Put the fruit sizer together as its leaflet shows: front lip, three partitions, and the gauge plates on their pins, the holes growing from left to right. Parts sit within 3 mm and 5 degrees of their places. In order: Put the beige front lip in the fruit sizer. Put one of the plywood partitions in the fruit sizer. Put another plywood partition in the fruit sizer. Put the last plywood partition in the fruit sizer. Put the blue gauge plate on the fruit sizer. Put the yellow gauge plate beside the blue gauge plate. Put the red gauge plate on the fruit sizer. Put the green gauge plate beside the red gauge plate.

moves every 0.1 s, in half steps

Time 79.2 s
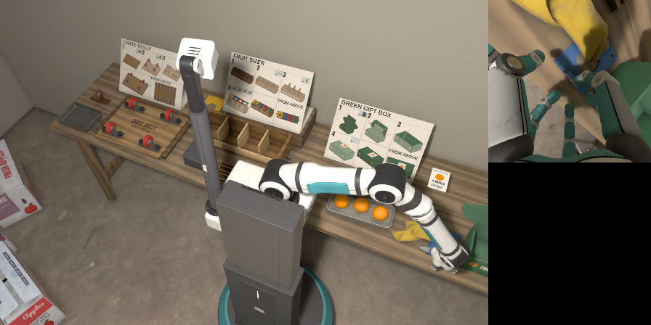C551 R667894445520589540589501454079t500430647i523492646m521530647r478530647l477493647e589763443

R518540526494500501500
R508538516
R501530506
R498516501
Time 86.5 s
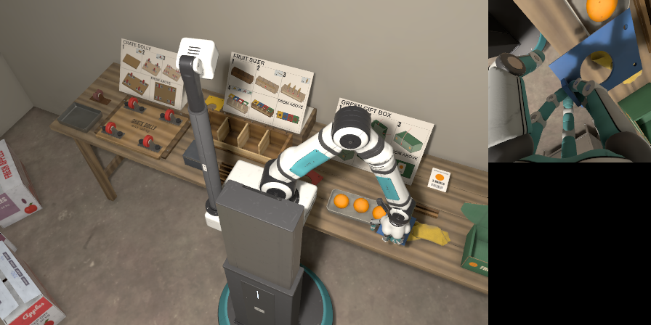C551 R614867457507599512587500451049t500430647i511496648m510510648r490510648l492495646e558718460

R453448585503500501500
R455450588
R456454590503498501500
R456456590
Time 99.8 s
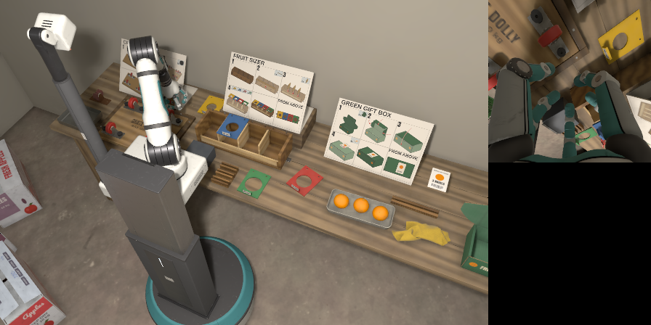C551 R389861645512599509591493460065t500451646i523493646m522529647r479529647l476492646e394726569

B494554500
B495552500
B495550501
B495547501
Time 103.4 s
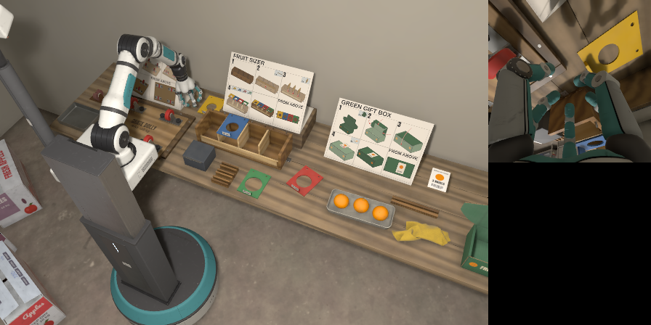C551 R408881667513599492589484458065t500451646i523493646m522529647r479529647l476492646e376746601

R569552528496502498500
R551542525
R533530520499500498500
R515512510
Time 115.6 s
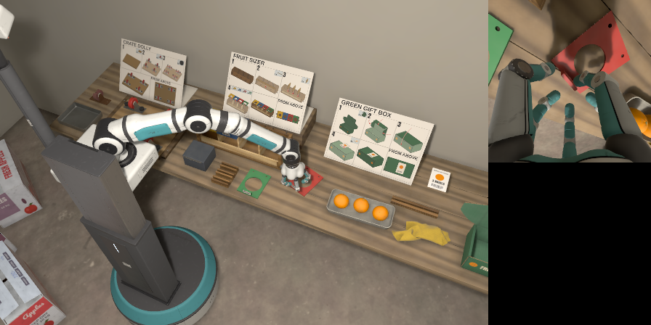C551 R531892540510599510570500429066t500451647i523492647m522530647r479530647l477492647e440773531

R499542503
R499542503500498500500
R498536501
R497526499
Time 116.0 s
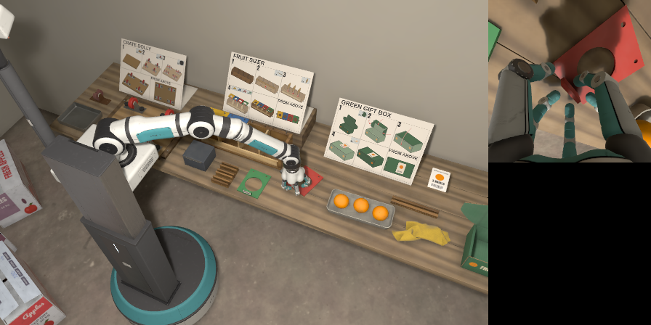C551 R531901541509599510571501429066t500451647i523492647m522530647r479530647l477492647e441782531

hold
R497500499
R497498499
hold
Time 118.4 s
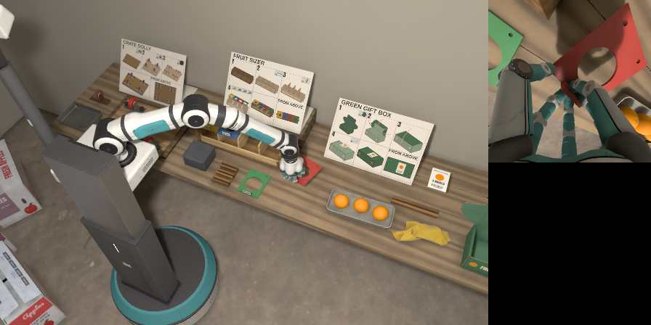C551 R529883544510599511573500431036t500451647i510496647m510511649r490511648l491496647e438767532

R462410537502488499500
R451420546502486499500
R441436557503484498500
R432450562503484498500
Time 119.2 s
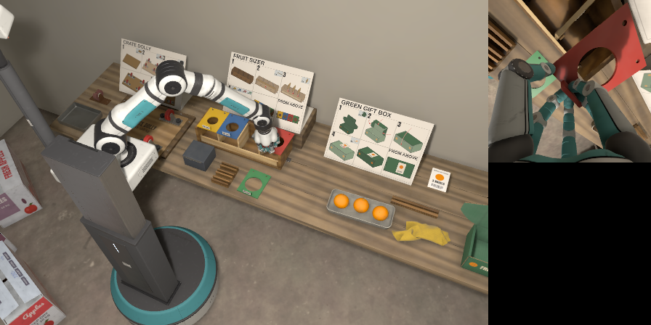C551 R501864570510598516586500449036t500451647i510496647m510511649r490511648l491496647e421736542

R419498568503490501500
R418498566503492501500
R420500565503492501500
R425502562502494499500
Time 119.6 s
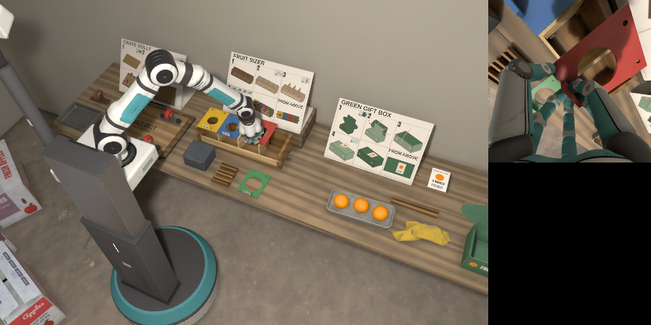C551 R484864584509598518589500454036t500451647i510496647m510511649r490511648l491496647e413730549

R442502547502496499500
R459500532
R478498513
R492498502501498502500
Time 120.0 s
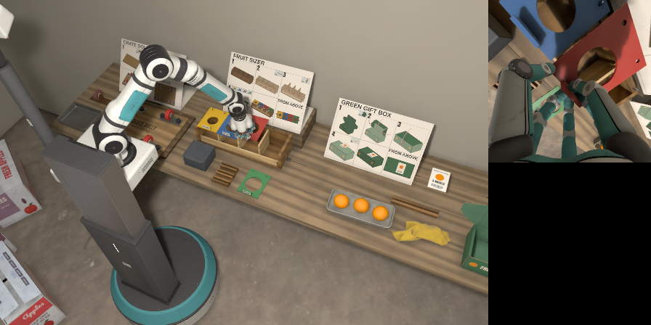C551 R477865591509598518589500455036t500451647i510496647m510511649r490511648l491496647e409727552

hold
hold
hold
R497498499
R498502501498502501500
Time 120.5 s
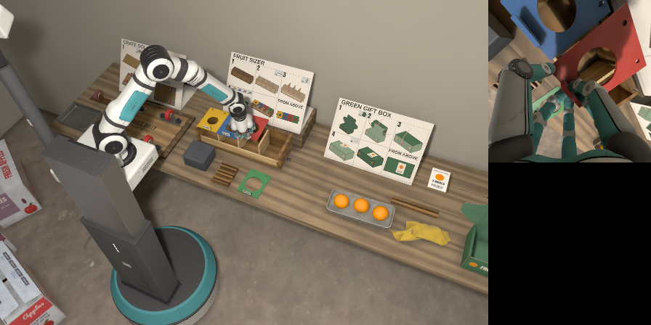C551 R477865591509598519590501456036t500451647i510496647m510511649r490511648l491496647e409727552

R500506504495502503500
R501510506492502502500
R503512505492502502500
R500514504493502504500
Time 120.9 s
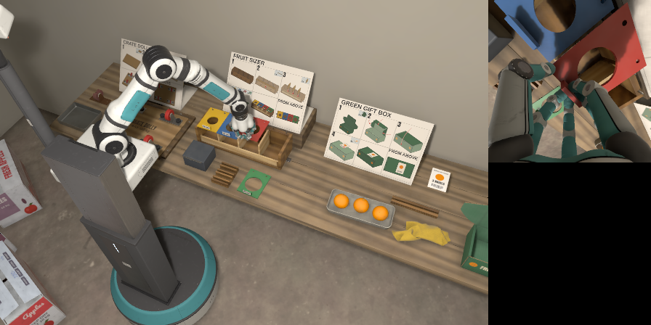C551 R477868592506599513589500454036t500451647i510496647m510511649r490511648l491496647e411730555

R499512503
R499514498
R499512498
R499512498502500499500
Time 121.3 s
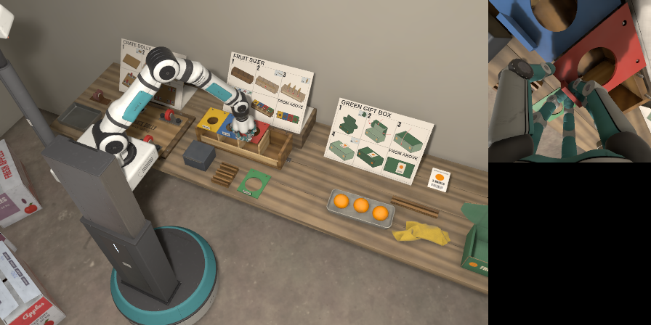C551 R478871592505599512589501454036t500451647i510496647m510511649r490511648l491496647e413732556

R499512498503500498500
R498514497503500498500
R498514497505500497500
R496510498
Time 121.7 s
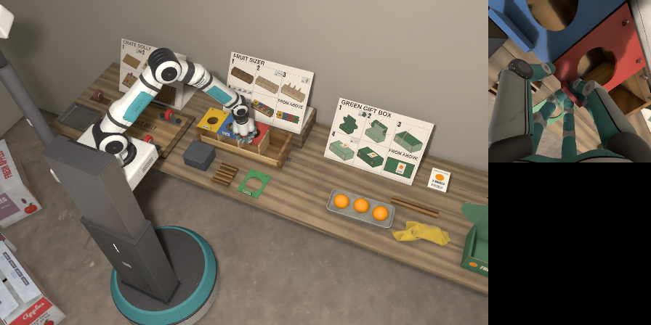C551 R478874592507599514589501454036t500451647i510496647m510511649r490511648l491496647e414734556

R496504498
hold
hold
hold
Ri507498500m504506500r496506500l493498500
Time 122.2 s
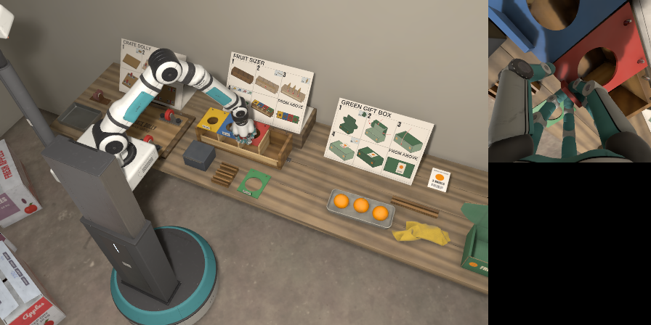C551 R477875592507599515589501454036t500451647i510496647m510511649r490511648l491496647e415734556

hold
Rm504506500r496506500
Ri507497500m504506500r496506500l493497500
Ri507498500m504506500r496506500l493498500
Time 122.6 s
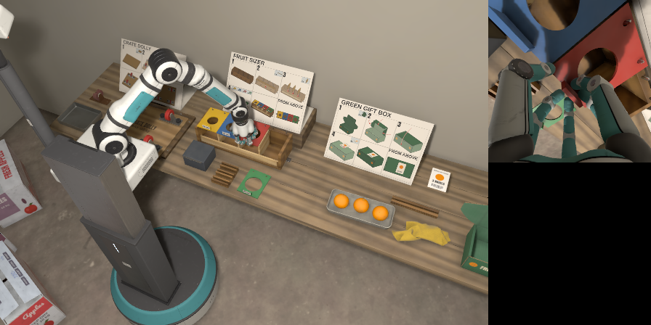C551 R477875592507599515589501454047t500451647i517494646m515518648r485517648l483494646e415734556

Ri507498500m503506499r497506499l493498500
Rm503506499r497506499
Rm503506499r497506499
Rm504507499r496507499
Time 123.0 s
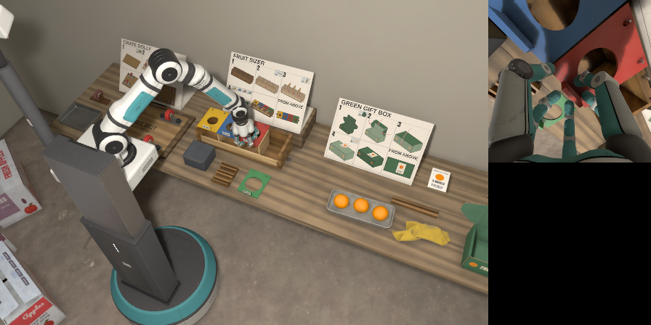C551 R477875592507599515589501454057t500451647i523492647m518524647r482524647l477493646e415734556

Rm504506499r496506500
hold
hold
R499480498
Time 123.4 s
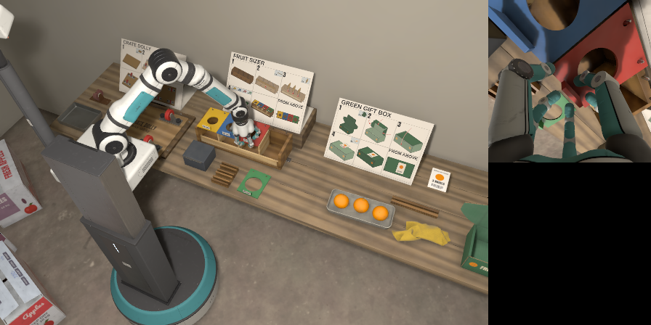C551 R477875592507599515589501454065t500451647i523492647m522529646r479529647l477492646e415734556

R499462498
R496452493
R493452481
R492466449
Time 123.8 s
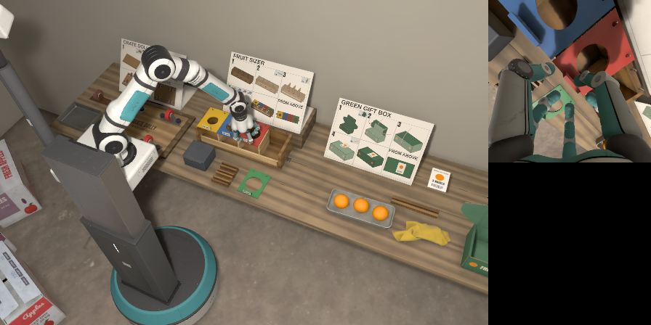C551 R477865589507599515589500454065t500451647i523492647m522530646r479529647l477492646e410728553

R491488416500502500500
R492514402
R495536403498502501500r500501500
R495550407
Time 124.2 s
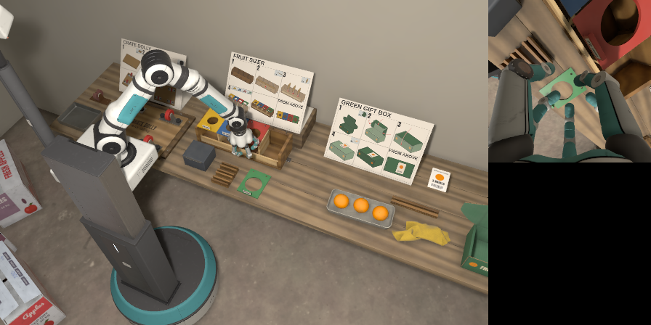C551 R476870568507599514588501453065t500451647i523492647m522530646r479529647l477493646e411726545

R497556410497502499500
R497560410497502499500
R495560412497502499500
R495556414
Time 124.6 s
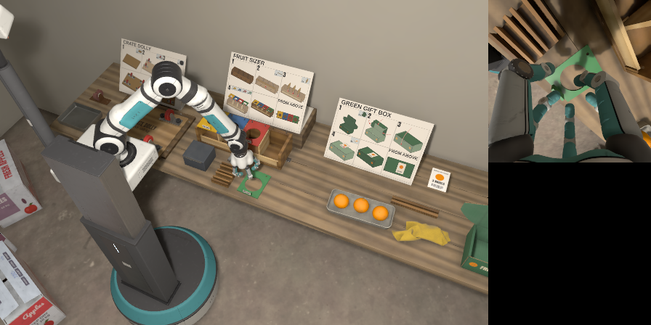C551 R476883549507599513588500452065t500451647i523492647m522530646r479530647l477493646e419732536

R495550419497502499500
R494538433
R493524453
R495510477
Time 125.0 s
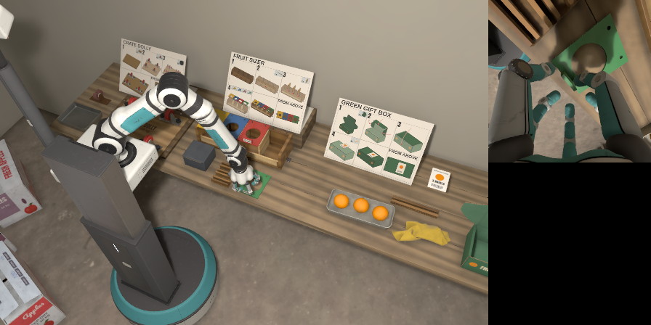C551 R475891536507599513587500451065t500451647i523492647m522530646r479530647l477493646e424738529

R496502493
hold
hold
R501512502
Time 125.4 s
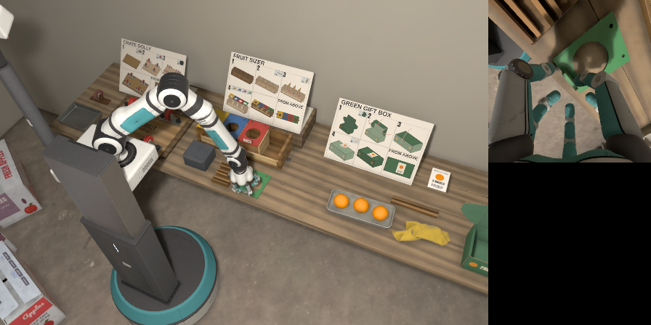C551 R475891536507599512587499451065t500451647i523492647m522530646r479530647l477493646e424738528

R502530503
R503542505
R500544504
R499538503
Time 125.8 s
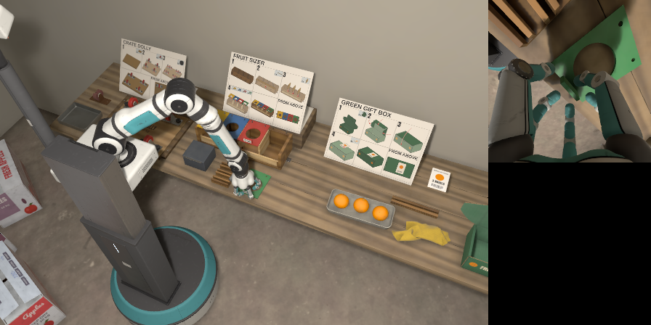C551 R475900537507599512587500451065t500451647i523492647m522530646r479530647l477493646e428745529

R498526501500500500500
R497512499
hold
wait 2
Ri493502500m496495501r504494501l507502500
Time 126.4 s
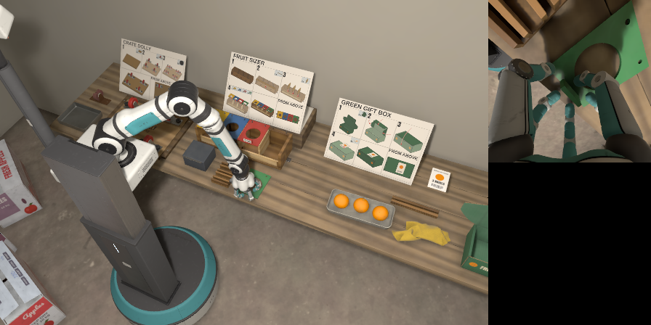C551 R476903537507599512587500451065t500451647i523492647m522530646r479530647l477493646e430748529

hold
Ri493502500m496494501r504494501l507502500
Ri493502500m496494501r504494501l507502500
Ri493503499m496494501r504494501l507502499
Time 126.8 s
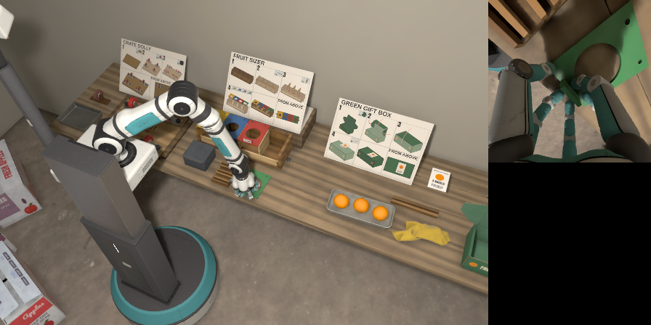C551 R476903537507599512587500451056t500451647i516495647m518524648r483524648l484495647e430748529

Ri492503498m496494501r504494501l508503498
Ri490503496m496494500r504494500l510503496
Ri491503496m495494500r505493499l510503496
Ri490503496m495493499r506492498l510503496
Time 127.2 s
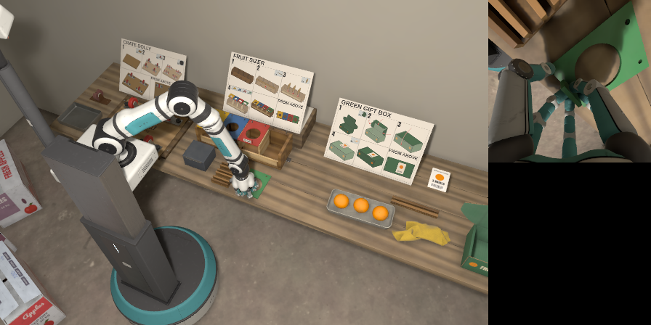C551 R476903537507599512587500451046t500451647i510497646m514518649r487518649l490497646e430748529

Ri489502495m494493498r506492497l511503495
Ri487501494m493492497r507491497l512502494
Ri487501493m492491496r508491496l515502491
R498496501
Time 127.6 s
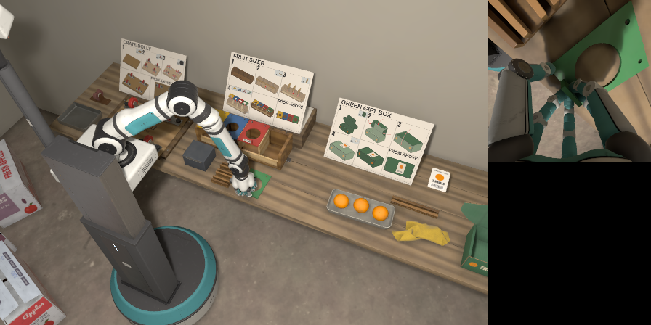C551 R476903537507599512587500451037t500451647i510497647m511512649r490511649l491497647e430748529

R498482501m493494496r507494496l515502491
R498460501
R500434500
R504414500
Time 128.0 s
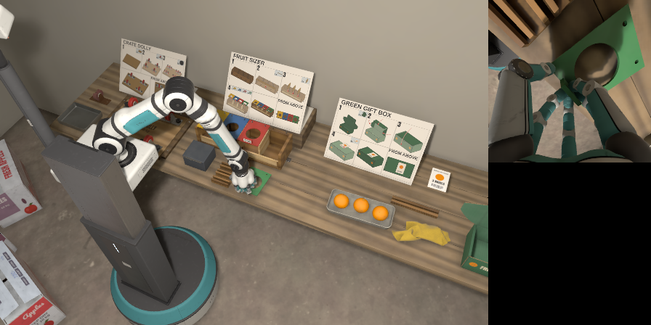C551 R476897537507599512587500451036t500451647i510496647m510511649r490510648l491495647e426742529

R514402503502498499500
R521400511
R529406529504498500500
R538418547504498500500
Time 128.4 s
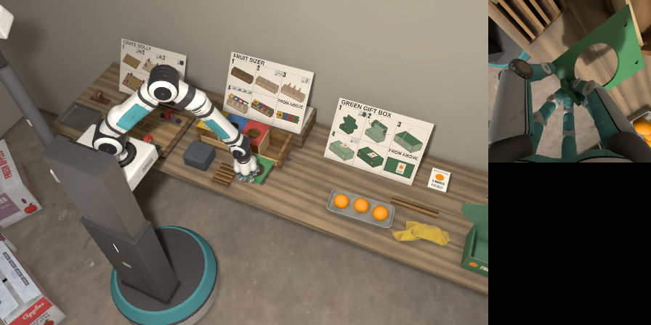C551 R480874540508599514588500452036t500451647i510496647m510511649r490510648l492495647e416730530

R547438565503498498500
R549456580503496498500
R550474589503496498500
R551486591503498498500
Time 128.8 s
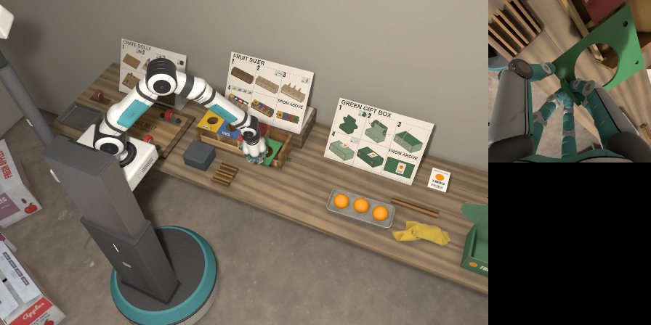C551 R490865554508598516589500454036t500451647i510496647m510511649r490510648l492495647e416729537

R548494590503498498500
R545498585503498498500
R533500566
R523500545503500498500
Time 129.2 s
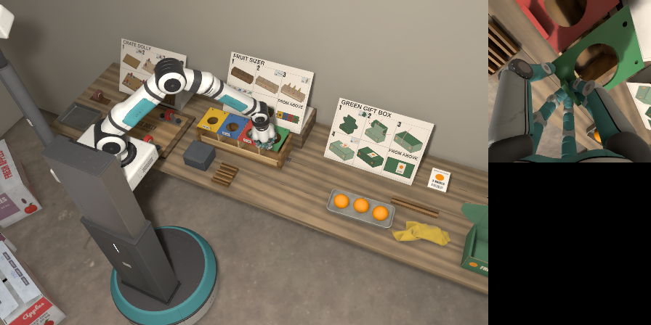C551 R501864575509598517589500455036t500451647i511496647m510511649r490510648l492495647e420736545

R509498523
hold
hold
hold
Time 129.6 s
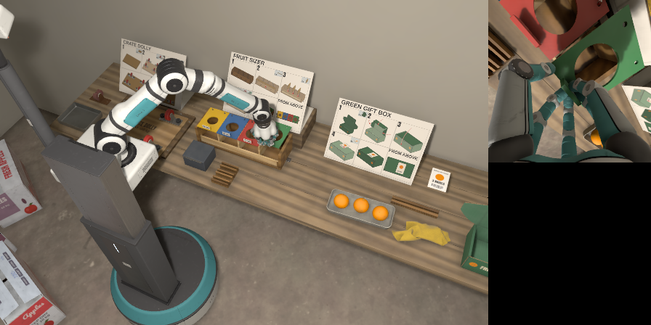C551 R502864578509598518589500455036t500451647i511496647m510511649r490510648l492495647e421737546

R501504502498498501500
R502510503493496504500
R503512505490496503500
R501512506492496502500
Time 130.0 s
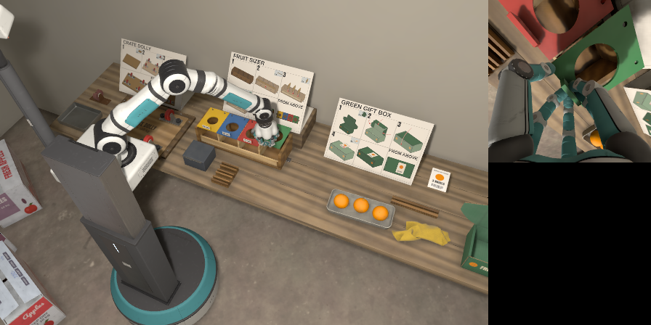C551 R503866579507599515590500457036t500451647i511496647m510511649r490510648l492495647e423740548

R498514501497498502500
R499512498
R497512499
R497512499
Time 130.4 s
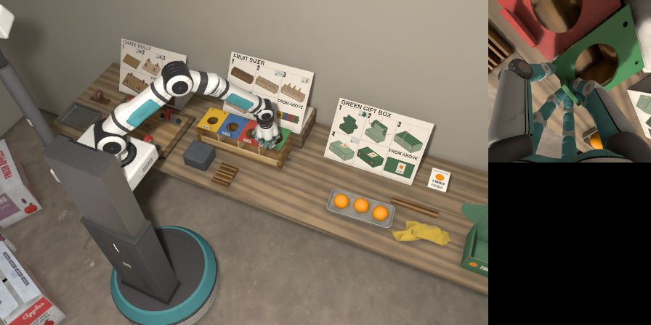C551 R503870579505599512591500458036t500451647i511496647m510511649r490510648l492495647e424743549

R497512499
R496512498502500499500
R496514498505500497500
R497514495505500497500
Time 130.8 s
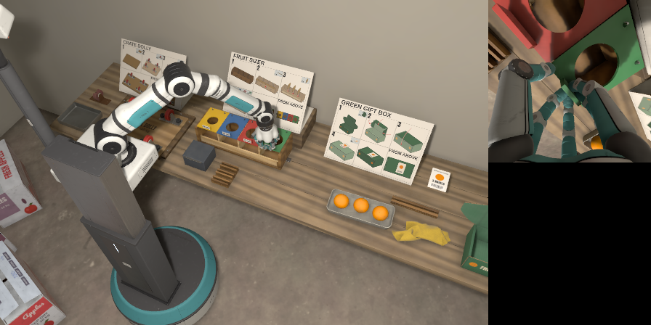C551 R503873579506599514591500458036t500451647i511496647m510511649r490510648l492495647e425744549

hold
R497500499
hold
hold
Ri505498500m504506500r496506500l493498500
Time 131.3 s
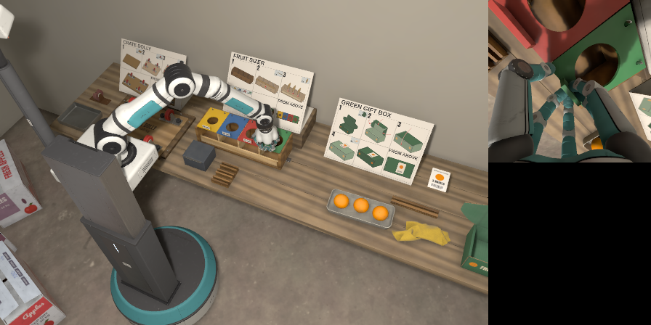C551 R503875579507599515591500458036t500451647i511496647m510511649r490510648l492495647e426745549

Ri507498500
Rm504506500r496506500
Ri507498500m504506500r496506500l493497500
Ri507498500m504506500r497506500l493498500
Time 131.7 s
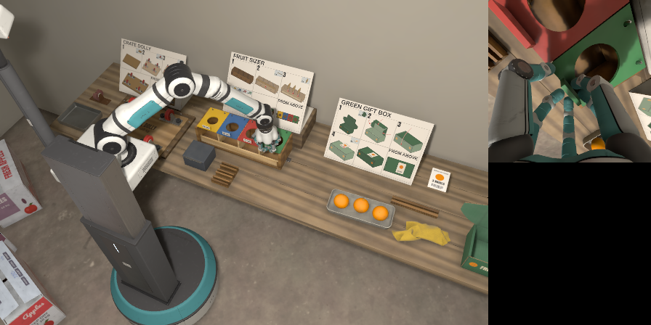C551 R503875579507599515591500458045t500451647i517494647m515517648r486516648l485493646e426745549

Ri506498500m503506499r497507499l492499500
Rm503507499r497507499
Rm503506499r497506499
Rm504507499r496507499
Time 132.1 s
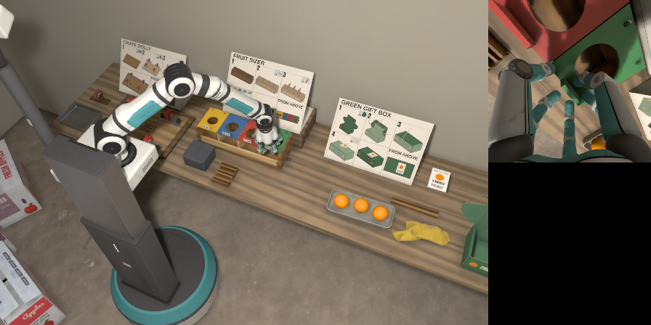C551 R503875579507599515591500458057t500451647i523492647m519525647r483524647l477492646e426745549

Rr495507500
hold
Rr498503500
R497494499t500508499i515495499m503504500r497504500l485495500
